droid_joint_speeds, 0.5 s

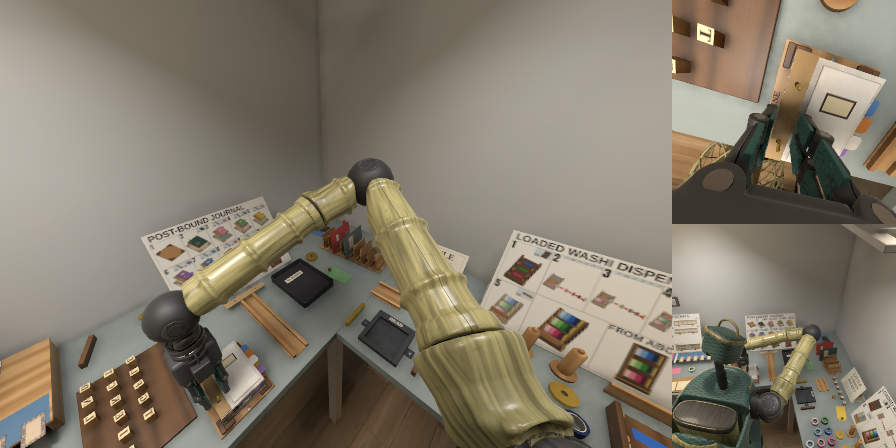R joints 108 21 71 125 -79 -71 -101, 487 77 64, -7 -2 -100, 34 -94 -1, 29. Torso joints 561. Base. Head -29 30. Camera 129 -44 635, 76 -42 -50, -49 -87 0

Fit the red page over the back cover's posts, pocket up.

[0.15, 0.22, 0.08, -0.02, 0.19, -0.11, -0.02, 0.75, -0.002, 0.000, 0.000, 0.000, 0.00, 0.00]
